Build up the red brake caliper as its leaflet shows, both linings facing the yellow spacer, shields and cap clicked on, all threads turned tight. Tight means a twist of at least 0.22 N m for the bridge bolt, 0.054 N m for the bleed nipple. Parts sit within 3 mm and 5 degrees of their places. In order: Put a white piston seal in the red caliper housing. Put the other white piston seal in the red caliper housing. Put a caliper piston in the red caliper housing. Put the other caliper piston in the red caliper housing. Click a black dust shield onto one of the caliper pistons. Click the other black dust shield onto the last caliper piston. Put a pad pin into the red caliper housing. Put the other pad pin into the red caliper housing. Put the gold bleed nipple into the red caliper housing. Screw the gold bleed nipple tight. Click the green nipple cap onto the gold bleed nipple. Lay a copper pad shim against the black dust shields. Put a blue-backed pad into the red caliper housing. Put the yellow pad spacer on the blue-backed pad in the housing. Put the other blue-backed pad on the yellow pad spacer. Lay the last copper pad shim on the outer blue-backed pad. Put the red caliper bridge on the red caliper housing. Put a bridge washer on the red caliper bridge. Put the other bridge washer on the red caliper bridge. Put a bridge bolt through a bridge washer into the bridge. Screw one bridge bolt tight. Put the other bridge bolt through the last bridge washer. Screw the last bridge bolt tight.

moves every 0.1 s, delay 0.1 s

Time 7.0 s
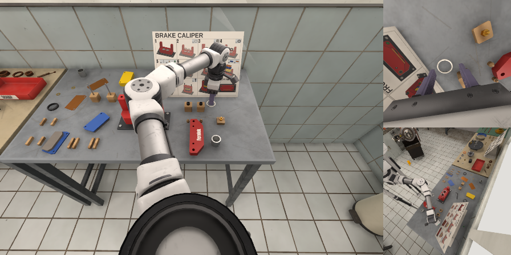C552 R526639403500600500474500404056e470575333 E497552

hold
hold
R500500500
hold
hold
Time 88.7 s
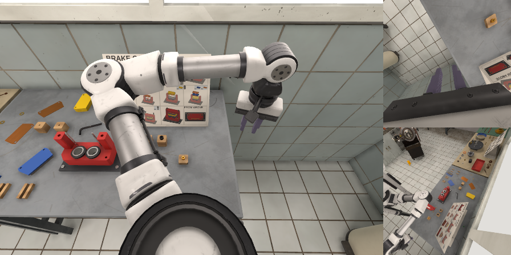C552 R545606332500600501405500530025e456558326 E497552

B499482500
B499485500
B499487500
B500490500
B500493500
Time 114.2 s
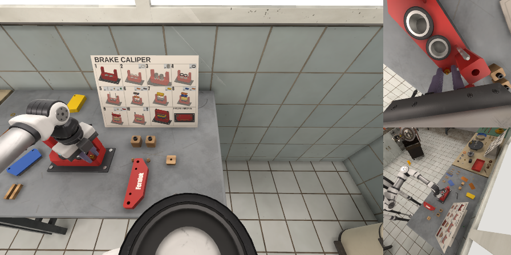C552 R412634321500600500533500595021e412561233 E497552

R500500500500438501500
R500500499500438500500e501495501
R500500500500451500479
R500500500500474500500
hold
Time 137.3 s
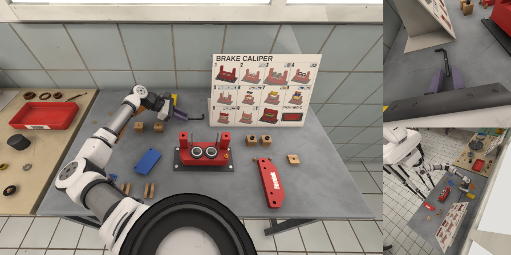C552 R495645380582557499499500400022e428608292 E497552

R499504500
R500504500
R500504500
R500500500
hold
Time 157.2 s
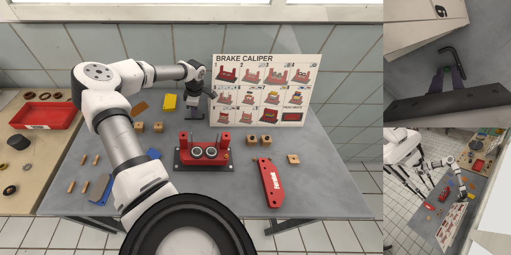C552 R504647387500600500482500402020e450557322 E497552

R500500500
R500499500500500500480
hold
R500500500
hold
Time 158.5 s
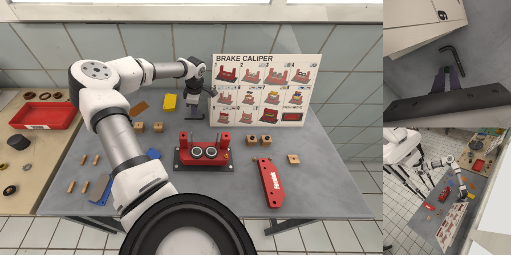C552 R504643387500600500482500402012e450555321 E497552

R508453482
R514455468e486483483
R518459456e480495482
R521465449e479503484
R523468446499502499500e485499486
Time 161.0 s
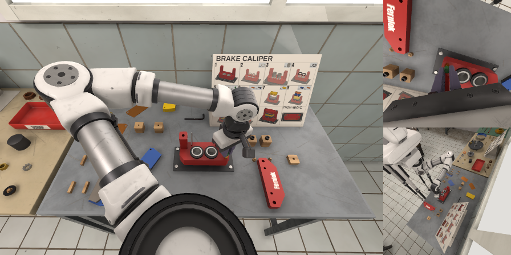C552 R531628322500600500413500451012e442552314 E497552

R500506499
R500506499
R500506500
R500508500
R500507500
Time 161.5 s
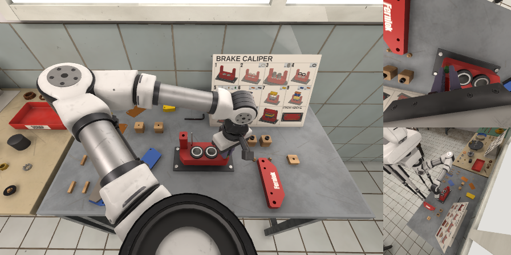C552 R531630322500600500413500451012e443554315 E497552

R500504500
R500502500
R500499500
R500498500
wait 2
R500499499
R500500499500500500511
hold
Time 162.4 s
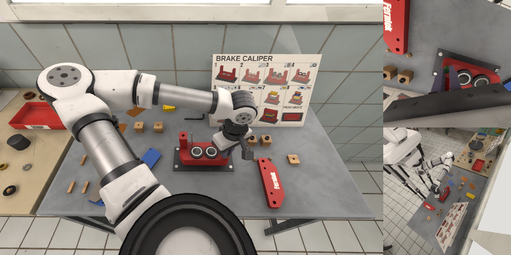C552 R531630322500600500413500451012e443554315 E497552

hold
hold
R500500500
hold
R500499500
R500492500
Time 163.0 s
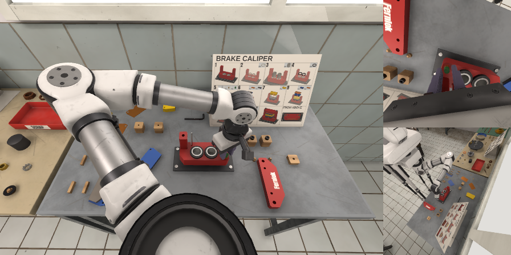C552 R531630322500600500413500451023e443554315 E497552

R500484500
R500473500
R499465501500499500540
R492462503500493500540
R483466506499486500540
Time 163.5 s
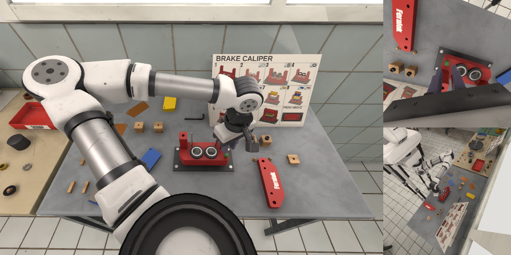C552 R531620322500600500413500451023e442549313 E497552

R466476512499473500540
R451486517500461500540
R444494520500453500540e464507456
R445499519500450500532e469511459
R449503518499449500500e477505463
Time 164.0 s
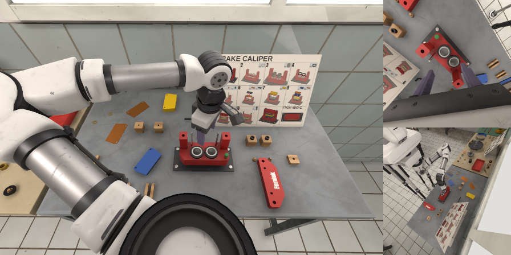C552 R510609329501600500457500410071e429545295 E497552

R452504516500448501500e485494465
R455504515500448501500e489492469
R456505515500449501500e491495473
R457506515500449500500e489509478
R458507514500449500500e491509481
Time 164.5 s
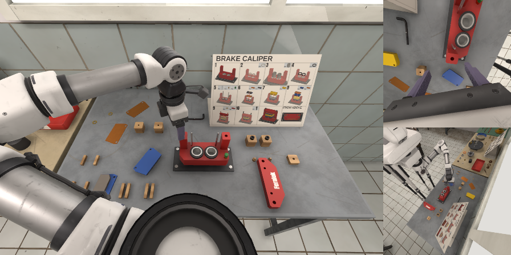C552 R486611337500600500545500411082e420544278 E497552

R459508514500449500500e494502483
R459509514500449501500e498494486
R459510514500448501500
R459511514500448501500
R458512514500449500500
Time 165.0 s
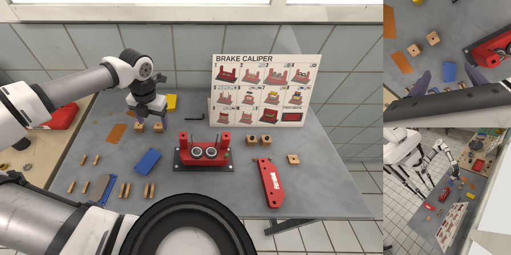C552 R465615344500600500598500481082e417546270 E497552

R457513514500449500500
R456515515500449500500
R455517516500449501500
R452520517500449501500
R448522518500449501500
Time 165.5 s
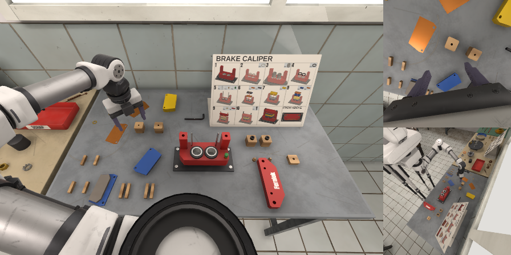C552 R445622351501600500581500558082e416545268 E497552

R446527518500453500500
R448532518500460501500
R463535513500476501500
R479532507
R493520503
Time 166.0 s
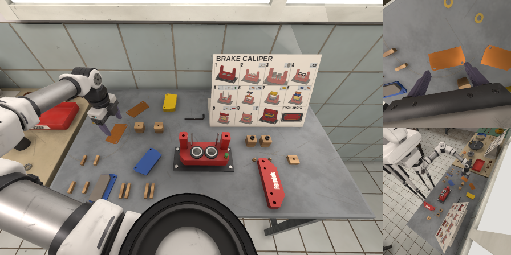C552 R419638360501600499520501598082e416553274 E497552

R498508501
hold
hold
R500510500501500500500
R499520499
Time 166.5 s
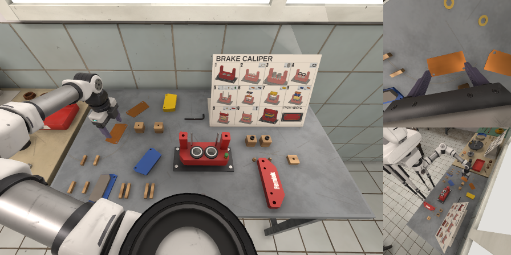C552 R418642361500600500521500598082e415556275 E497552

R499524499
R498518499500501500500
R489510499500511500500
R477507498500522500500
R463507497500535500500
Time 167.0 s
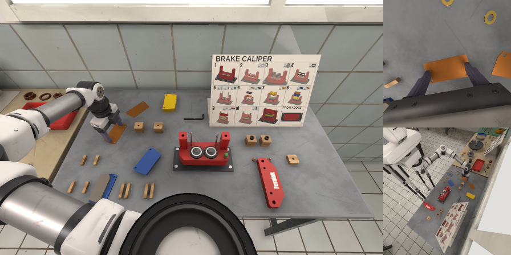C552 R415649361500600500530500595082e414561276 E497552

R454507496500544500500
R450507495500549500500
R449507495500550500500
R449507496500549501500
R452507496500547500500
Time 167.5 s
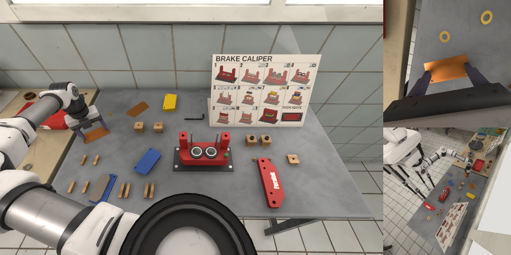C552 R393649359500600500588500547082e413567275 E497552

R461507496500538500500
R472506497500528500500
R483502499500516501500
R492497499500508500488
R495494499500510502500
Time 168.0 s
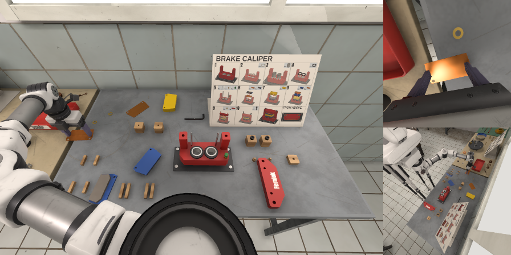C552 R379649358500600500600500498082e414571277 E497552

R495492500500518503500
R495493500499530505500
R494494501498539506500
R494495500497544507500
R494494500496546507500
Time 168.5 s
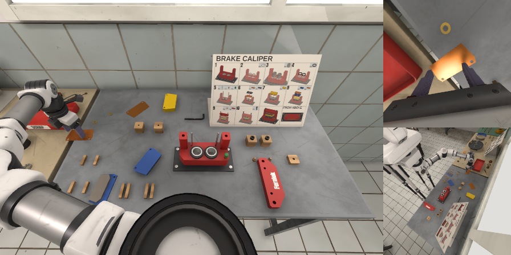C552 R376646357494600500592506461070e414569276 E497552

R494495500494546507500
R493495500493545507500
R493494500493544507500
R493493500492542506500
R495494500493534505500
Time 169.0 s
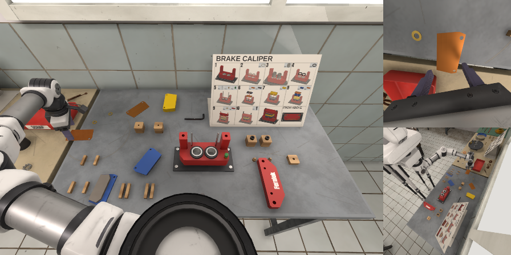C552 R372642357480598500528506404070e414566274 E497552

R496497500495523504500
R497498500497512502500
hold
hold
hold
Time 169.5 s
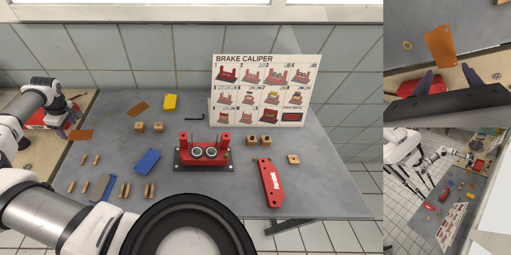C552 R371641358476597500498500400070e414565274 E497552

R502510500501497500500
R503519500501496500500
R503522500
R501517500500499500500
R500510500
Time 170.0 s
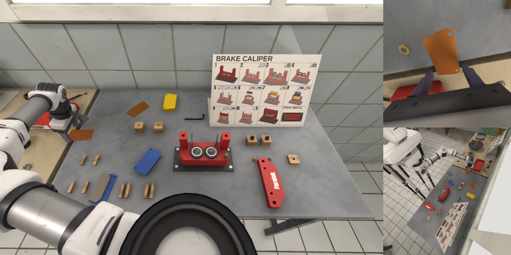C552 R372648358476597500502501400070e414567275 E497552

hold
hold
R500500500500500500477
hold
hold
hold
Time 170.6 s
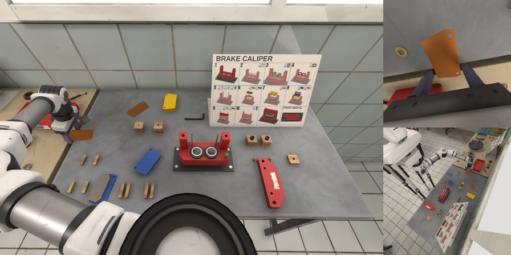C552 R372649358476597500502501400061e414569275 E497552

hold
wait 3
R500494500
R500487500
R503478499500498500500
R510472498501495499500
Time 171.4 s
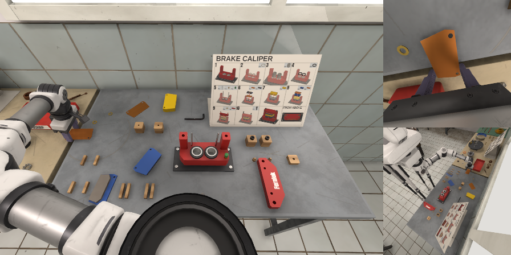C552 R372647358476597500502501400057e414568275 E497552

R528469494503488497500
R546470490505479496500
R560473487506470495500
R565475486506464494500
R567477485506460493500
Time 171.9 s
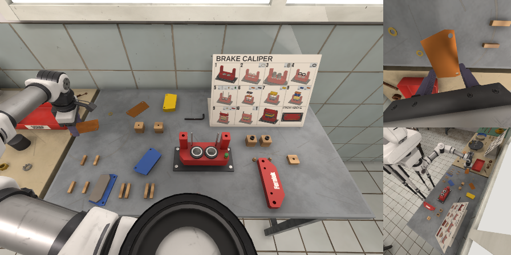C552 R388633354480598500530507405057e413556267 E497552

R568477485506456492500
R568477486506452491500e503483486
R569479486505450491500e500495487
R568481485503449491500e500497491
R568483486501449491500e499500494
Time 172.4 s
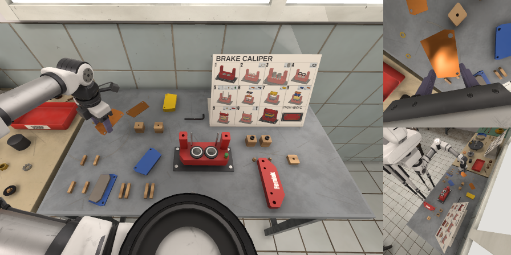C552 R422621347492600500589507454057e414546259 E497552

R567484486500448491500e500500498
R567486486499448491500e502494500
R568487486497449492500e506483504
R570488486496449492500e508480508
R572490485495450492500e502499513
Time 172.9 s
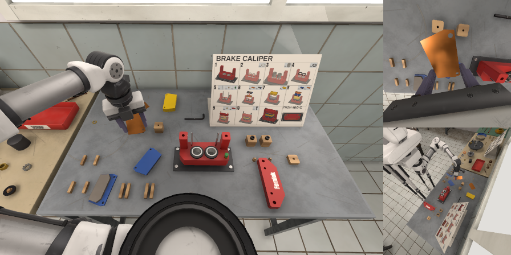C552 R452614340505600500594495533057e416543258 E497552

R572491485494452492500e497514518
R572493485493456492500e498518526
R572494485493460492500e505506531
R572495485493464493500e508503536
R569496485493470494500e514495539
